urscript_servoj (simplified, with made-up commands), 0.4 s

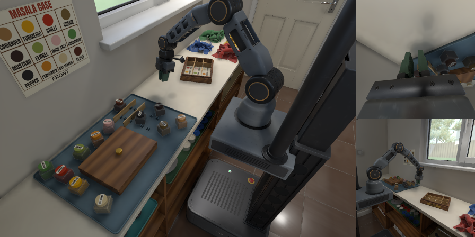R joints 11 37 96 13 46 92, 553 -61 106, 6 16 -99, -93 37 0, 14. Torso joints 541. Base. Camera 46 734 703, 33 -64 -69, -88 -48 2
servoj([0.1854, 0.6463, 1.6686, 0.2311, 0.8068, 1.6104])
rq_move(217)
set_torso([0.541])
set_base([0.000, 0.000, 0.0000])

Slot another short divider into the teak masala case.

servoj([-0.0610, 0.7046, 1.5925, 0.2322, 0.8313, 1.5770])
set_base([0.000, 0.000, 0.0004])
